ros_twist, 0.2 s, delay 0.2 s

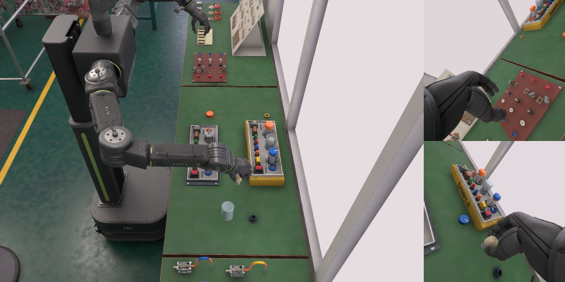R 545 -449 112, 0 -1 -100, 87 49 0, 16, tips 12 24 104, 20 53 105, 5 53 105, -9 36 47, -18 35 43. L 393 358 191, 0 0 -100, -97 26 0, 36, tips 13 -15 105, 20 -64 106, 6 -64 105, -9 -34 55, -18 -33 50. Base. Camera 451 -1184 1090, 0 68 -74, 100 1 1

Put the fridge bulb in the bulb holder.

right_twist: {linear: {x: -0.088, y: 0.170, z: 0.001}, angular: {x: 0.00, y: -0.03, z: 1.37}}
right_gripper: {position: 0.002}
right_thumb: {thumb_x: 0.000, thumb_y: 0.000, thumb_z: 0.000}
right_index: {index_x: 0.000, index_y: 0.000, index_z: 0.000}
right_middle: {middle_x: 0.000, middle_y: 0.000, middle_z: 0.000}
right_ring: {ring_x: 0.000, ring_y: 0.000, ring_z: 0.000}
right_little: {little_x: 0.000, little_y: 0.000, little_z: 0.000}
left_twist: {linear: {x: 0.000, y: 0.000, z: 0.000}, angular: {x: 0.00, y: 0.00, z: 0.00}}
left_gripper: {position: 0.037}
left_thumb: {thumb_x: 0.000, thumb_y: 0.000, thumb_z: 0.000}
left_index: {index_x: 0.000, index_y: 0.000, index_z: 0.000}
left_middle: {middle_x: 0.000, middle_y: 0.000, middle_z: 0.000}
left_ring: {ring_x: 0.000, ring_y: 0.000, ring_z: 0.000}
left_little: {little_x: 0.000, little_y: 0.000, little_z: 0.000}
cmd_vel: {linear: {x: 0.000, y: 0.000}, angular: {z: 0.00}}
